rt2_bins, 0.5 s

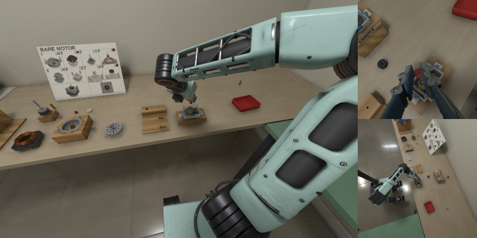R 488 7 130, 53 -38 -75, -58 -81 0, 17. Base. Camera 0 125 502, 69 -9 -72, -12 -99 0

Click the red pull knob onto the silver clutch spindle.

0 122 132 123 128 128 128 255 128 128 128
